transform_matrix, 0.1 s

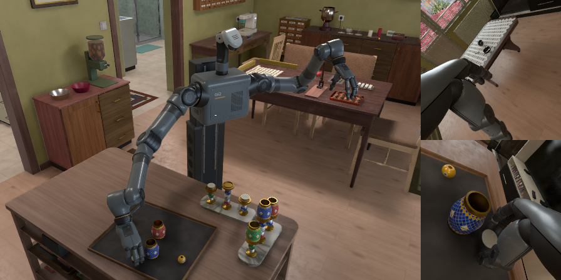R 548 -660 27, 0 0 -100, 100 -1 0, 45, tips 17 16 124, 26 78 125, 6 78 125, -13 41 66. L 423 462 449, 0 0 -100, -100 0 0, 96, tips 17 13 122, 29 -106 123, 6 -107 125, -18 -107 121. Camera 1442 -857 1020, -76 43 -49, 49 87 2
right matrix: 0.014 1.000 0.002 0.548 1.000 -0.014 -0.005 -0.660 -0.005 0.002 -1.000 0.027; gripper: 0.045; thumb: 0.017 0.016 0.124; index: 0.026 0.078 0.125; middle: 0.006 0.078 0.125; ring: -0.013 0.041 0.066
left matrix: 0.000 -1.000 -0.001 0.423 -1.000 0.000 0.000 0.462 0.000 0.001 -1.000 0.449; gripper: 0.096; thumb: 0.017 0.013 0.122; index: 0.029 -0.106 0.123; middle: 0.006 -0.107 0.125; ring: -0.018 -0.107 0.121

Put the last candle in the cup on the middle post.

right matrix: 0.015 1.000 0.001 0.549 1.000 -0.015 -0.004 -0.661 -0.004 0.002 -1.000 0.027; index: 0.027 0.078 0.125
left matrix: 0.000 -1.000 0.000 0.423 -1.000 0.000 0.000 0.462 0.000 0.000 -1.000 0.449
